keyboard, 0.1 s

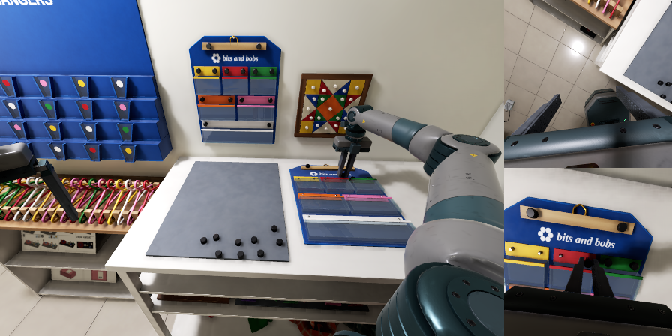R 396 500 721, 0 100 0, 100 0 -4, 18. L -447 324 273, 0 100 0, 82 0 57, 128. Base. Head -35 33. Camera 1342, 0 55 84, 100 0 0

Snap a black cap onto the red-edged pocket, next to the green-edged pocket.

R> f4 x18
